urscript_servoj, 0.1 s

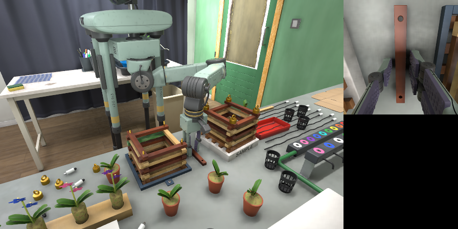R joints -69 96 82 125 80 92 -55, 614 43 20, 0 0 -100, -1 -100 0, 28. Torso joints 581. Base. Camera 1097 -297 471, -79 41 -46, 47 88 -1
servoj([-1.2108, 1.6832, 1.4398, 2.1807, 1.4047, 1.6126, -0.9683])
rq_move(195)
set_torso([0.581])
set_base([0.000, 0.000, 0.0000])

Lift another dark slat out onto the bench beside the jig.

servoj([-1.2112, 1.6985, 1.4135, 2.1746, 1.3779, 1.6256, -0.9667])
set_base([0.000, 0.000, 0.0001])
